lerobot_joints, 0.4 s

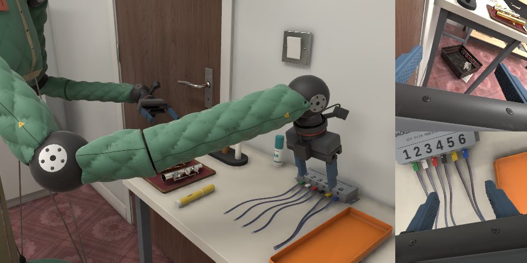R joints 46 18 -29 70 38 -89 -24, 990 -208 932, 23 16 -96, 69 -72 5, 70. L joints -30 31 10 120 -82 44 -63, 510 331 873, 64 -72 -26, -71 -68 16, 110. Torso joints 821. Camera 804 -965 1328, -11 93 -36, 99 12 0
{"right_j1.pos": 46.1, "right_j2.pos": 18.0, "right_j3.pos": -29.2, "right_j4.pos": 70.1, "right_j5.pos": 38.0, "right_j6.pos": -89.1, "right_j7.pos": -23.7, "right_grip.pos": 64, "left_j1.pos": -29.8, "left_j2.pos": 30.8, "left_j3.pos": 10.0, "left_j4.pos": 120.2, "left_j5.pos": -81.5, "left_j6.pos": 43.7, "left_j7.pos": -63.1, "left_grip.pos": 100, "t1.pos": 821.2}

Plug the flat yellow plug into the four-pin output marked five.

{"right_j1.pos": 35.6, "right_j2.pos": 22.0, "right_j3.pos": -20.7, "right_j4.pos": 83.8, "right_j5.pos": 42.8, "right_j6.pos": -73.6, "right_j7.pos": -26.1, "right_grip.pos": 64, "left_j1.pos": -29.6, "left_j2.pos": 30.8, "left_j3.pos": 10.0, "left_j4.pos": 119.9, "left_j5.pos": -81.4, "left_j6.pos": 43.8, "left_j7.pos": -63.1, "left_grip.pos": 100, "t1.pos": 821.4}
